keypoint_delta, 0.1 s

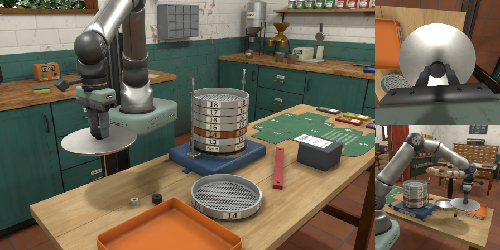R -241 300 790, 0 100 1, -78 0 62, 39. Base. Camera 512, 0 34 94, 100 0 0

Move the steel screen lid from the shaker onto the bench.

R473552479492500504508500492 B500500500
